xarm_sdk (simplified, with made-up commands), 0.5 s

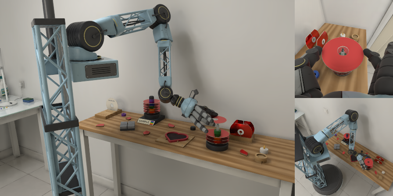R 637 -219 959, 63 -66 -41, -73 -68 -1, 116, tips 0 -73 176, 30 118 163, 0 66 178, -30 116 164. Camera -195 -1181 1403, 42 87 -25, 90 -44 -3
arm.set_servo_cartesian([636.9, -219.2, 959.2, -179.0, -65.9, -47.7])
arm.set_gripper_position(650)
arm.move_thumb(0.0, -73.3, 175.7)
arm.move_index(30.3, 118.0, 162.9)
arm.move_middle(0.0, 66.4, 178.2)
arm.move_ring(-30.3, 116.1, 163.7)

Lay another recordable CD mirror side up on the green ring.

arm.set_servo_cartesian([649.3, -231.3, 941.2, -179.0, -65.9, -47.7])
arm.set_gripper_position(567)
arm.move_thumb(0.0, -70.3, 176.6)
arm.move_index(30.3, 119.9, 162.0)
arm.move_middle(0.0, 62.4, 178.6)
arm.move_ring(-30.3, 115.8, 163.9)
